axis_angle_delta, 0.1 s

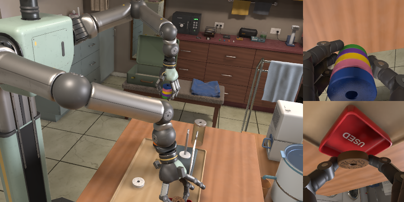R 723 -159 64, 36 -20 -91, 50 86 0, 39, tips 0 -30 144, 23 93 137, 0 27 146, -23 104 128. L 508 358 196, 0 0 -100, -99 15 0, 41, tips 0 28 145, 23 -23 146, 0 -30 147, -23 -21 145. Base. Camera 830 -825 760, -29 85 -44, 94 35 6

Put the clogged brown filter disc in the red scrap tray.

right position: 0.1 0.2 -0.6; gripper: 2.4; thumb: 0.0 3.1 -1.2; index: 0.0 0.4 -0.3; middle: 0.0 -4.3 -2.2; ring: 0.0 -0.1 0.0
left position: 0.0 0.0 0.0; gripper: 2.6; thumb: 0.0 -0.9 -0.2; index: 0.0 0.2 -0.1; middle: 0.0 1.2 -0.3; ring: 0.0 0.0 0.0
base: 0.0 0.0 0.0
